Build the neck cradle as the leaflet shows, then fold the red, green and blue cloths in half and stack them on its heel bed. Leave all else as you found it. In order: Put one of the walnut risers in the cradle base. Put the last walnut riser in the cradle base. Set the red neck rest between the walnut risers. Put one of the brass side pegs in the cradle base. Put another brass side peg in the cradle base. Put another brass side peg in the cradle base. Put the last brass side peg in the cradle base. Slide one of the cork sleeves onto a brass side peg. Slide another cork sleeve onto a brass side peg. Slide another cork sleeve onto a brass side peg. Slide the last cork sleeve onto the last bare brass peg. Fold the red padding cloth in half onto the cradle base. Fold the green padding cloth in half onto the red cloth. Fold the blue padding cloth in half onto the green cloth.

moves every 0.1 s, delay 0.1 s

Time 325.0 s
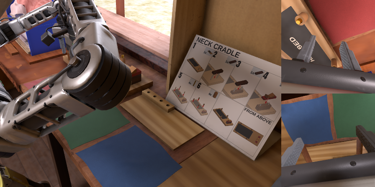C534 R461593405500600500433500574110e484549338 L420621512500600509400500503051e355597508

L522500493500505500500 B500500523
L521500493500505500500 B500500523
L521500493500505500500 B500500522
L521500493500505500500 B500500522
R501500499 L520500493500505500500 B500500522
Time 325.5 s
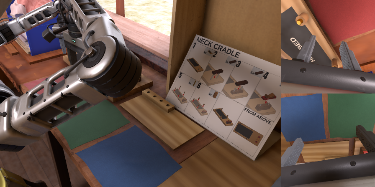C534 R459593411500600500427500568110e488550347 L421621511500600508400500504051e356596505

R501500499500501500500 L519500493500504500500 B500500522
L519500493500504499500 B500500521
L519500493500504499500 B500500520
R500500499 L519500494500504500500 B500500519
L519500494500504500500 B500500519
